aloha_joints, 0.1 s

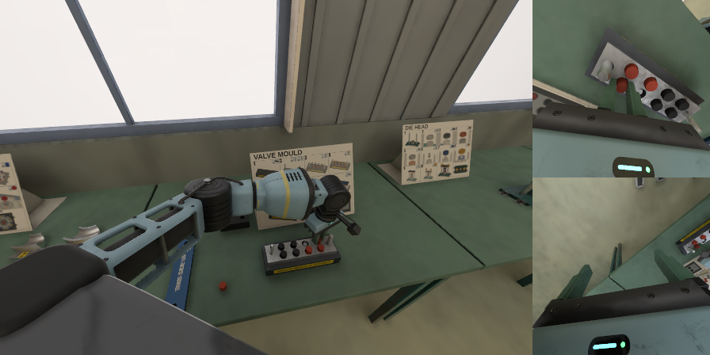R joints 140 75 -91 114 -67 115 -135, 344 -392 402, 0 0 -100, 0 100 0, 110. L joints 89 3 -87 65 75 -85 112, 522 -15 72, -1 0 -100, -77 64 1, 18. Torso joints 483. Base. Head 20 38. Camera 139 30 598, 74 27 -61, 34 -94 0
[1.561, 0.054, -1.513, 1.129, 1.303, -1.492, 1.957, 0.16, 2.447, 1.301, -1.595, 1.994, -1.173, 2.001, -2.363, 1.00, 0.483, 0.000, 0.000, 0.000, 0.350, 0.662]

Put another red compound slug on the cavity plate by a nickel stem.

[1.554, 0.053, -1.515, 1.122, 1.298, -1.486, 1.953, 0.00, 2.447, 1.302, -1.595, 1.994, -1.173, 2.001, -2.363, 1.00, 0.483, 0.000, 0.000, 0.000, 0.350, 0.663]
